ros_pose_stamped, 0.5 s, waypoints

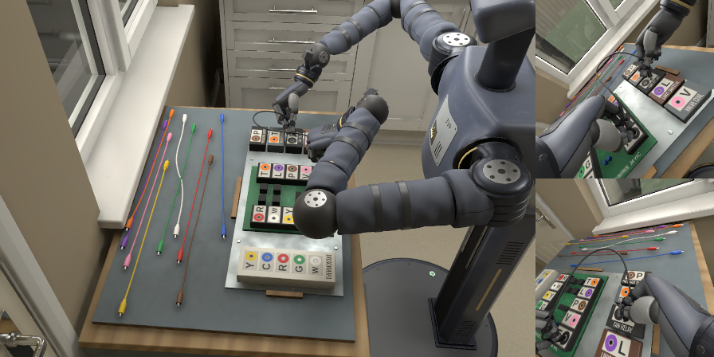R 461 -196 72, -20 76 -61, 97 6 -25, 0, tips 14 43 125, 17 52 126, 7 45 62, -11 43 56, -22 42 51. L 374 -67 86, 0 0 -100, -96 27 0, 0, tips 16 -38 124, 24 -56 125, 6 -49 125, -10 -41 61, -21 -40 55. Base. Camera 445 889 977, 5 -70 -71, -100 -8 1
right_pose: {position: {x: 0.4613, y: -0.1964, z: 0.0723}, orientation: {x: -0.654, y: -0.616, z: -0.210, w: 0.387}}
right_gripper: {position: 0.0000}
right_thumb: {thumb_x: 0.0138, thumb_y: 0.0429, thumb_z: 0.1253}
right_index: {index_x: 0.0166, index_y: 0.0519, index_z: 0.1258}
right_middle: {middle_x: 0.0067, middle_y: 0.0448, middle_z: 0.0625}
right_ring: {ring_x: -0.0105, ring_y: 0.0430, ring_z: 0.0557}
right_little: {little_x: -0.0218, little_y: 0.0415, little_z: 0.0510}
left_pose: {position: {x: 0.3736, y: -0.0674, z: 0.0857}, orientation: {x: 0.605, y: -0.796, z: -0.001, w: 0.002}}
left_gripper: {position: 0.0000}
left_thumb: {thumb_x: 0.0157, thumb_y: -0.0376, thumb_z: 0.1243}
left_index: {index_x: 0.0240, index_y: -0.0560, index_z: 0.1251}
left_middle: {middle_x: 0.0059, middle_y: -0.0490, middle_z: 0.1246}
left_ring: {ring_x: -0.0096, ring_y: -0.0408, ring_z: 0.0612}
left_little: {little_x: -0.0213, little_y: -0.0400, little_z: 0.0555}
base: {forward: 0.0000, left: 0.0000, turn_left: 0.000}

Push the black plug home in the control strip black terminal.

right_pose: {position: {x: 0.4614, y: -0.1964, z: 0.0721}, orientation: {x: -0.654, y: -0.616, z: -0.210, w: 0.386}}
right_thumb: {thumb_x: 0.0162, thumb_y: 0.0603, thumb_z: 0.1185}
right_index: {index_x: 0.0193, index_y: 0.0354, index_z: 0.1190}
right_middle: {middle_x: 0.0067, middle_y: 0.0448, middle_z: 0.0623}
right_ring: {ring_x: -0.0107, ring_y: 0.0432, ring_z: 0.0552}
right_little: {little_x: -0.0210, little_y: 0.0406, little_z: 0.0520}
left_pose: {position: {x: 0.3759, y: -0.0642, z: 0.0814}, orientation: {x: 0.605, y: -0.796, z: -0.001, w: 0.002}}
left_thumb: {thumb_x: 0.0157, thumb_y: -0.0446, thumb_z: 0.1223}
left_index: {index_x: 0.0229, index_y: -0.0520, index_z: 0.1241}
left_middle: {middle_x: 0.0059, middle_y: -0.0470, middle_z: 0.1236}
left_ring: {ring_x: -0.0096, ring_y: -0.0418, ring_z: 0.0592}
left_little: {little_x: -0.0213, little_y: -0.0410, little_z: 0.0535}
